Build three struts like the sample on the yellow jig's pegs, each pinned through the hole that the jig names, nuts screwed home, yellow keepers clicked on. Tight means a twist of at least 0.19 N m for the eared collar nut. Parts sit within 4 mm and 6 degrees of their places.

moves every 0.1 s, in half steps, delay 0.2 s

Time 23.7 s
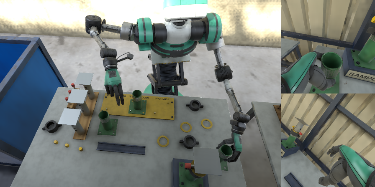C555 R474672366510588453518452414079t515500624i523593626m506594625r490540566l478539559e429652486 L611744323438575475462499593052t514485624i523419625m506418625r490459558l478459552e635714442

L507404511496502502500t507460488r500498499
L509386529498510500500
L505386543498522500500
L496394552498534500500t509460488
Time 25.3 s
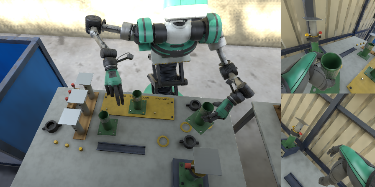C555 R474672366510588453518452414079t515500624i523593626m506594625r490540566l478539559e429652486 L582709370441576529545501589052t514486624i523419625m506418625r490457556l478458551e643715448

L409532572500542500500
L410536570500540500500
L410538568500540500500
L408542566500538500500
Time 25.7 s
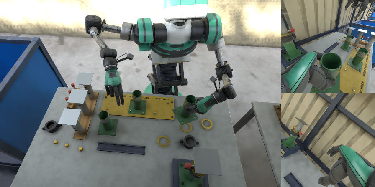C555 R474672366510588453518452414079t515500624i524593626m506594625r490540566l478539559e429652486 L564717386453576544569501572052t514486624i523419625m506418625r490457556l478458551e637719449

L408544564500538500500
L410546562500536500500
L417544557500534500500e474498485
L437534543500526500500e486492482
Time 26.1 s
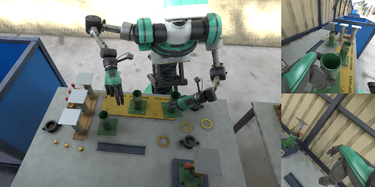C555 R474672366510588453518452414079t515500624i523593626m506594625r490540566l478539559e429652486 L546727399466576555586500552052t515486624i523419625m506418625r490457556l478458551e628722449

L459522528500516500500e496490483
R502498502 L478508514e503490488
L494498503498502500500e509490491
Le509492495
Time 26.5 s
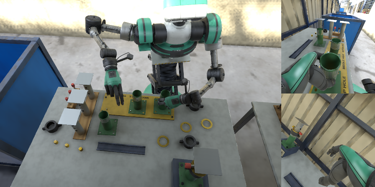C555 R474672366510588453518452414079t515500624i523593626m506594625r490540566l478539559e429652486 L536733407475576559592500539052t514486624i523419625m506418625r490457556l478458551e626721446

hold
L500492500
hold
hold
hold
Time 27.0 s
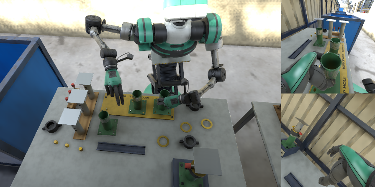C555 R474672366510588453518452414079t515500624i523593626m506594625r490540566l478539559e429652486 L536733406475577559592500539052t514486624i523419625m506418625r490457556l478458551e627720445

hold
L502490500
hold
Lt508459487m499521495
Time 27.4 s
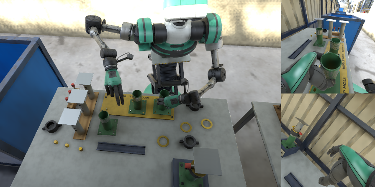C555 R474672366510588453518452414079t515500624i524593626m506594625r490540566l478539559e429652486 L536733406475577559592500539052t514486624i523419625m506418625r490457556l478458551e627720445

hold
hold
L500500504
L499506508
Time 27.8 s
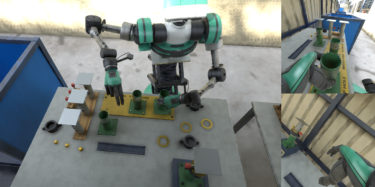C555 R474672366510588453518452414079t515500624i523593626m506594625r490540566l478539559e429652486 L536733406475577559592500539052t517486624i523419625m504419625r490457556l478458551e627720445

L499512508500500498500
L499512506t504459487
L500514502
L502514500
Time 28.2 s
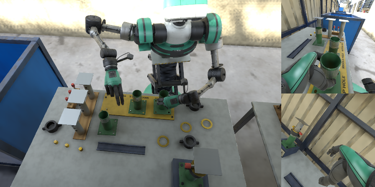C555 R474672366510588453518452414079t515500624i523593626m506594625r490540566l478539559e429652486 L536736408475577559592499539052t517486624i523419625m504419626r490457556l478458551e627721446

L502518498
L500514500
L500506502
hold
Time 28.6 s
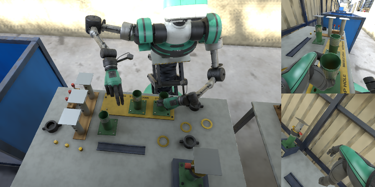C555 R474672366510588453518452414079t515500624i523593626m506594625r490540566l478539559e429652486 L536741408475577559592499539052t514486624i523419625m504418626r490457556l478458551e627722448

L502498500
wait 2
L500502502t504468492i499515498m501516496
Lt501489499i500505500m500506499
Lt500501500i500499500m500499500
Lt500501500i500499500m499499500
Lt500501500i500498500m500498500
